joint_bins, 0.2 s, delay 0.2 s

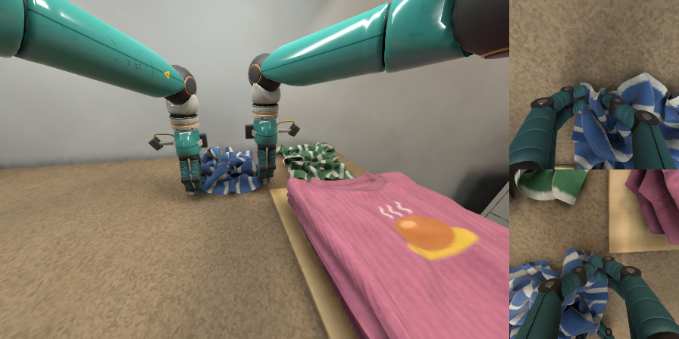R joints 83 23 -76 45 85 -80 -142, 588 -98 843, 0 -1 -100, -100 0 0, 0, tips 0 -7 144, 12 2 147, -12 7 144. L joints 90 16 -99 32 -71 70 31, 600 82 823, 1 0 -100, 100 -1 1, 20, tips 0 19 146, 12 -18 147, -12 -19 147. Torso joints 488. Base. Head -9 29. Camera 198 -14 1073, 87 -13 -48, -15 -99 0

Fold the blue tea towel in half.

128 128 128 128 128 128 128 0 128 128 128 128 128 128 128 128 128 127 127 128 126 128 128 127 5 128 124 128 128 131 128 128 132 128 128 128 128 128 128 128
